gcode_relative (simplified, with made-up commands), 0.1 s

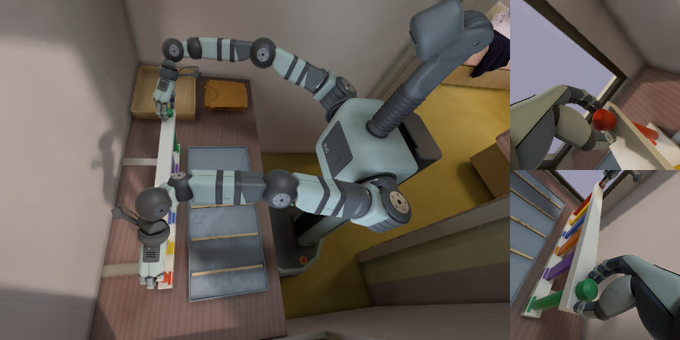R 660 -246 1057, 0 1 -100, 40 92 1, 41, tips 12 12 105, 20 66 106, 5 66 106, -8 34 55. L 663 281 1058, 0 0 -100, -8 -100 0, 41, tips 13 -13 104, 20 -66 105, 5 -66 106, -8 -34 55. Base. Camera 545 392 1727, -22 -49 -84, -98 11 19

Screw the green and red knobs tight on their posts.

T1 G91 G1 X0.2 Y0.1 Z-0.6 A0.0 B0.0 C0.0 S36.1
T1 M100 (thumb) 0.0 2.5 0.0
T1 M100 (index) 0.0 -2.5 0.0
T1 M100 (middle) -0.1 -3.8 0.1
T2 G91 G1 X0.4 Y-0.1 Z-0.3 A0.0 B0.0 C0.0 S35.8
T2 M100 (thumb) 0.0 -2.5 0.0
T2 M100 (index) 0.0 2.4 0.0
T2 M100 (middle) 0.0 2.9 0.0
